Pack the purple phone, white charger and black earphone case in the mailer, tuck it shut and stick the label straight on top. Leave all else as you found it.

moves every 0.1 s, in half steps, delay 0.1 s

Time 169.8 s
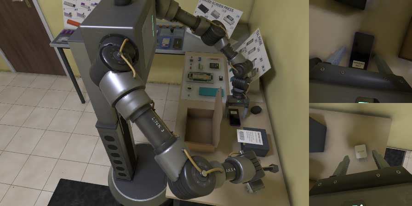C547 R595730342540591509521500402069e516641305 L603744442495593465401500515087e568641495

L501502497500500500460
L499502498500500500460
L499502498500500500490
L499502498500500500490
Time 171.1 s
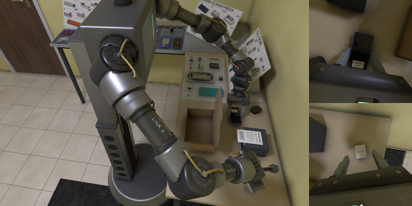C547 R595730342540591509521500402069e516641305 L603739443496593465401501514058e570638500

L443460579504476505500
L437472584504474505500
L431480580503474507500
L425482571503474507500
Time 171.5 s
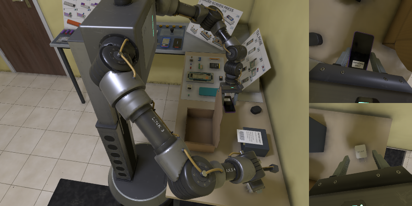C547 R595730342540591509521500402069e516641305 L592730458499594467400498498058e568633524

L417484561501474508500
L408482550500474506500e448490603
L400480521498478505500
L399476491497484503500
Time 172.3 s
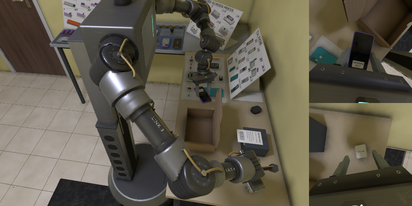C547 R595730343540591508521500402069e516641305 L557720465505594466405494470058e558634544

L465486396500486496500
L478496392500482496500e523520411
L494512395502476495500e514522410
L507524400502470495500e502528419
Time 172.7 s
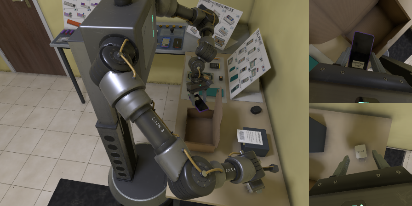C547 R595730342540591508521500402069e516641305 L550716445512593466408497462058e565640521

L510528418501472497500e494526442
L510526440501478497500
L507516469500488500500
L502506488
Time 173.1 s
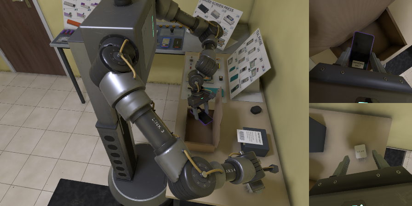C547 R595730342540591509521500402069e516641305 L552721428520593470416500445058e566645499

hold
hold
hold
hold
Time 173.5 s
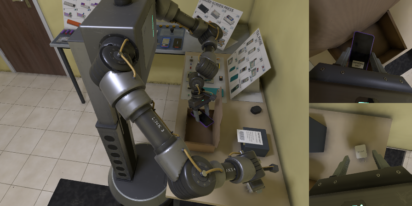C547 R595730343540591508521500402069e516641305 L553722427520593470418500443058e565646498

hold
L499498496
hold
hold
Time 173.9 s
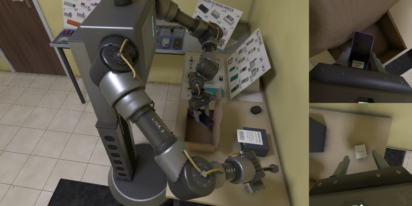C547 R595730342540591509521500402069e516641305 L553722427520593470417500444058e565645498

hold
L496522495502498499500
R501508497 L496544495
R510528503500506500500 L496562495
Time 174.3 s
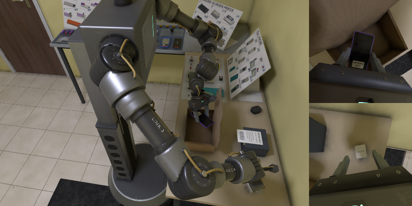C547 R595730342540591509521500402069e516641305 L552725426520594471418500443058e565646498

R519552505499512503500 L499568498
R524560506 L500568500
R523558504 L502562499
R518544501 L499546498
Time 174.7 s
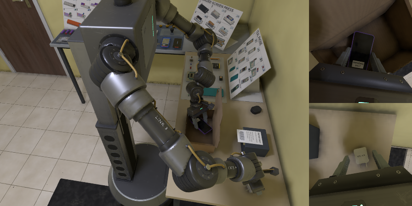C547 R599739343540592506515500401069e520645312 L552738426521594471418500443058e560654500

R511528500 L499528496
R505514496 L499514498
hold
hold
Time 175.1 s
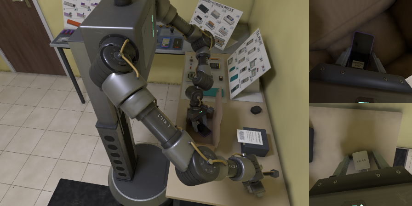C547 R601744344540592506515500401069e522648317 L552743426521593471418501443058e557657501

R500504500500500500460 L499502496500500500512
R501504497500500500460
R501504497502500499460
R501504497502500499460
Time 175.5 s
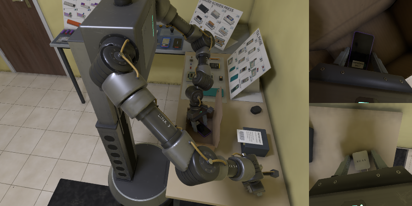C547 R601744344540592506515500401055e522648317 L552743426521593471418500443070e557657501

R499504498500500500460
R500504500500500500490
R502504499500500500490
R501504497500500500490
hold
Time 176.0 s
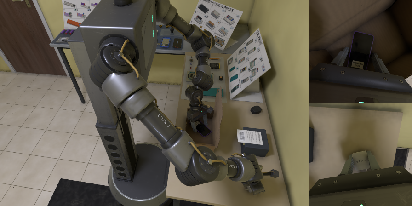C547 R601744344540592506515500401039e522648317 L552743426521593471418500443070e557657501

hold
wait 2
R499472498 L499472498
R492442501 L500440500
R460438512499492496500 L502414510498500501500
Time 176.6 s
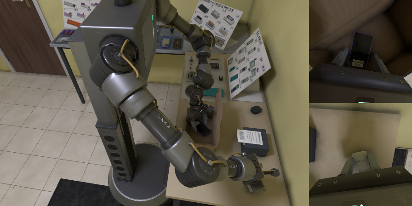C547 R601740344540591506515500401039e522648316 L552740426521593471418500443070e558656501

R421458528496482495500 L503406525496500500500
R397476539495474493500e454486450 L508420557492498501500
R393486545499468496500 L513444585486494503500
R392490552501464497500 L516458604484494502500
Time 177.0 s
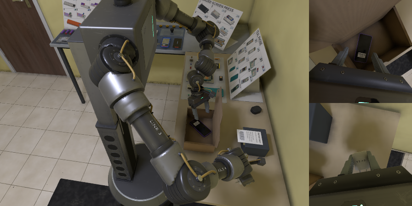C547 R585731350543590509528496404039e513643304 L553723435521592467419497442070e563648508

R396488559504460499500 L518462609484494502500
R396486563504458499500 L519462607484494502500e425448700
R401482565504458499500 L520462604482494503500e408440690
R408478571504460499500 L527462599481490501500e399436672
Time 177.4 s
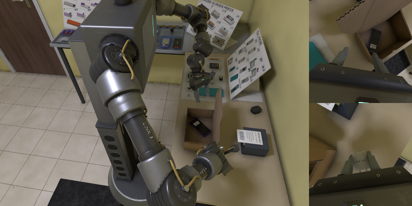C547 R563727362540589521554496416039e502641295 L557715458521588457421489439070e556640541

R419474578504462499500 L539466598478486500500
R432474590500466500500 L556468592476480499500
R444476598499470503500 L572472579473474498500
R463482606497472503500 L593486538475468497500
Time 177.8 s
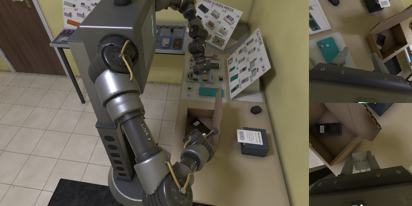C547 R547721380534589532574496433039e500641295 L567707478527580446429479433070e539629567

R476494607498474505500 L605500492481464495500
R490508610497474508500 L604514452487464494500
R498516607497474508500e619524631 L598524426493464494500e541546447
R502520590499480507500e598516620 L585530416500468496500e550548431
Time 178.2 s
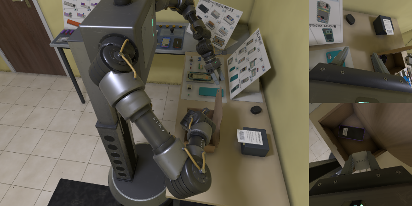C547 R543719403524590535585497448039e515646308 L587707476544571445446472421070e537631568

R502518568500484506500e571512601 L579530412505470496500
R500512537 L576532409507470497500
R499506509 L574534410510468498500
R499504496500500500500 L575538412513464499500
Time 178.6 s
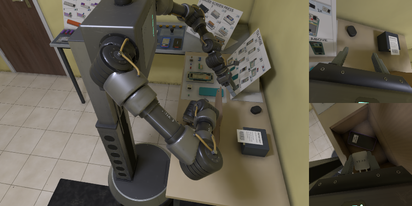C547 R543721416518591536590500456039e526649323 L604713460556571458464475410070e550642549

L576540420516460502500
L579544438519452505500
R501504497 L574546464524444506500
L555548493522440506500
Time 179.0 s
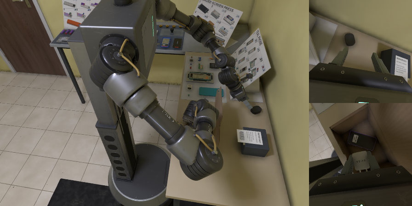C547 R543721416518592536590500456039e526649323 L621721447563576484493486401070e558650521

L536544516519442505500
L522536528515450505500
L513526527512462504500
L504516516508478503500
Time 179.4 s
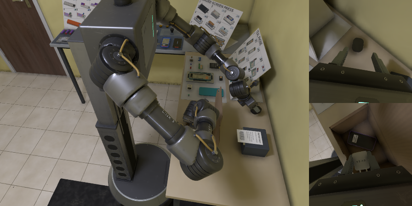C547 R543721415518592536590500456039e526649323 L629729450560578517531498405070e558655497

L499508503
hold
hold
hold
hold
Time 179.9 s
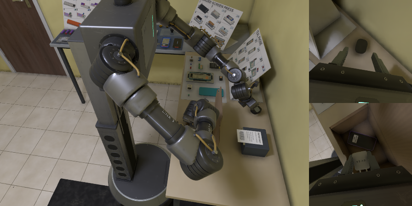C547 R543721416518592536590500456039e526649323 L629731452557579523537500407070e558656492

hold
L501504497
hold
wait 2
R500526496500498500500
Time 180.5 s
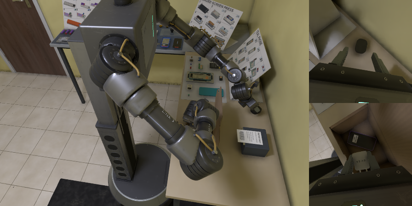C547 R543721416518592536590500456039e526649323 L629731452557579523537500407070e558656492

R500548496500496500500 L504506499
R499566498 L518524501500506500500
R499570498 L535544506500510500500
R501570497 L542552509
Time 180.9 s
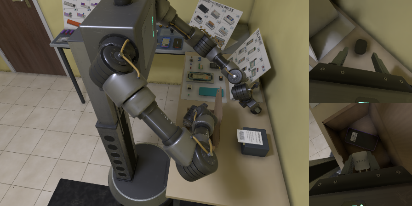C547 R543731416517592536591500458039e523653324 L631734452558579521534500406070e558655491

R501564497 L540550508
R499548496 L528538506
R497532497 L517524504
R497516499 L507512501
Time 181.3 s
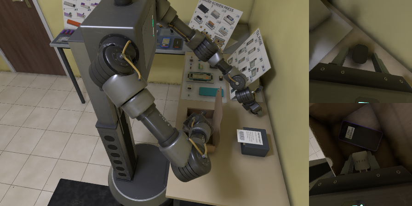C547 R543742415517592536591500458039e519658326 L638742455558579520532500405070e557654480

hold
R499504498
R499504498501500502512 L502504495500502500460
L502504495500502500460
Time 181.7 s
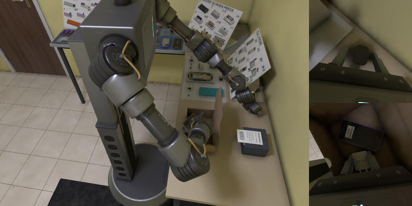C547 R543743416517592536591500458039e519659326 L638743455558579520532500405070e557654478

L500502496500500500460
L501502497500500500460
L502502499500500500460
L501504497500500500490
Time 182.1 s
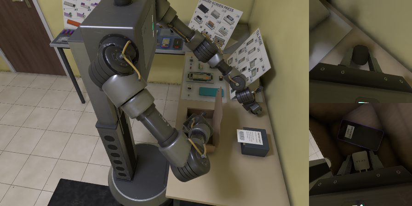C547 R543743415517592537591500458051e519659326 L639743455558579520532500405043e557654478

L501504497500500500490
L500504496500500500490
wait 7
R499502496
hold
hold
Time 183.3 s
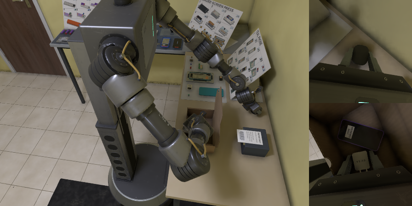C547 R543743415517592536591500458051e519659326 L639743455559579520532500405043e557654478

R499504498
hold
R499490498 L501486497
R499464498 L499456498
R500438494501500497500 L490430496496506501500
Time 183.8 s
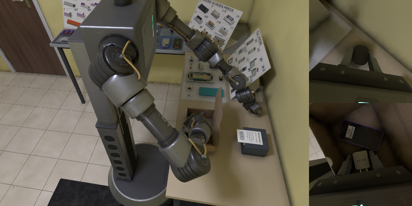C547 R543741415517592537591500458051e519658326 L638741454559579520532500405043e557654479

R499424486503500497500 L468422489493518503500
R498424473509500494497 L446424489489530504500
R497442445525502488500 L427428495486540503500
R495460418541504479497 L413432505486544501500
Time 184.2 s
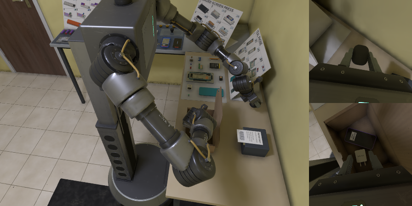C547 R543725412520589541591499458048e520652319 L631725453559580506517495402043e561652501

R495468401550508474500 L404444519487544501500
R496466398552512473495 L399456532489542500500
R499468401552518475500 L398470547488538498500
R506472407552522479496 L401482553491536499500
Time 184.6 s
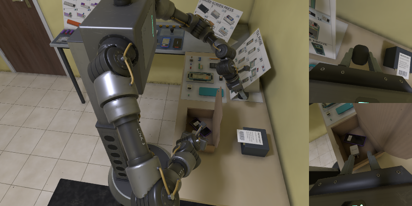C547 R542717393537566565587499452040e492647295 L611714458558579481487486402043e556650529

R521486408555520480500 L397490554493536499500
R535498410551510477500 L392494543494534500500
R551502417540488475500 L386498528496534501500e427466609
R559492438525468477500 L388502511498534501500e435472584
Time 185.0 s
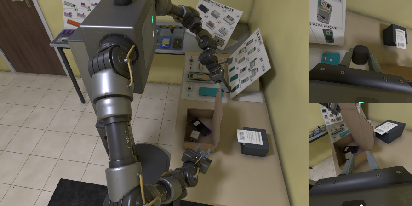C547 R547714375550534580583506445036e476644289 L590711469552578464464482409043e544645552

R560466472507456486500 L388510485500532500500
R546444501491452495500 L397514457501528502500
R529440514483458500500 L411516428503524501500
R513452516484470502500 L429516408504518499500
